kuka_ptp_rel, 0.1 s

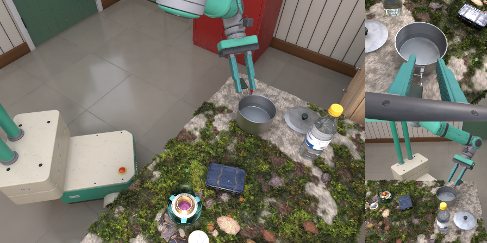R joints 50 97 -120 111 59 -101 -31, 587 -252 897, 8 -75 -66, -99 -10 0, 40. Camera 267 -901 1558, 10 63 -77, 99 -16 0

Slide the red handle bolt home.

PTP_REL {A1 0.01, A2 -0.43, A3 -0.33, A4 -0.20, A5 -0.43, A6 0.14, A7 0.13}
